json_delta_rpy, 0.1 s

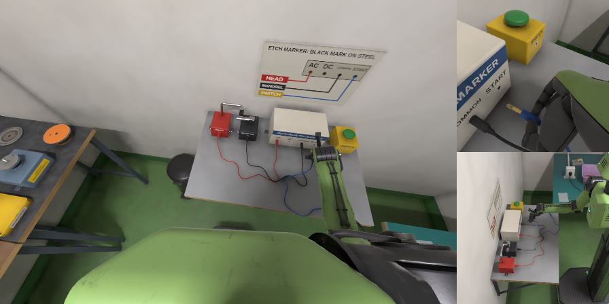R 499 -368 38, 37 27 -89, 6 -96 -26, 2, tips 18 34 106, 18 57 108, 7 44 64, -10 43 56. Base. Camera 116 2 763, 48 2 -87, 4 -100 0

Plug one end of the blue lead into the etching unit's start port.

{"arm": {"position": {"x": 3.3, "y": -5.1, "z": -1.4}, "rotation": {"roll": 0.2, "pitch": 0.3, "yaw": -1.7}, "grip": 0.00}}
